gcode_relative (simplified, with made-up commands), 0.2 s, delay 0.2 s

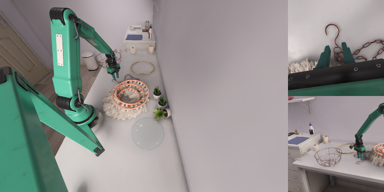R 370 218 42, 0 0 -100, 97 26 0, 31. Camera 36 -465 585, 48 47 -74, 70 -72 0

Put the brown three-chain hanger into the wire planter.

G91 G1 X-0.1 Y-0.1 Z-6.0
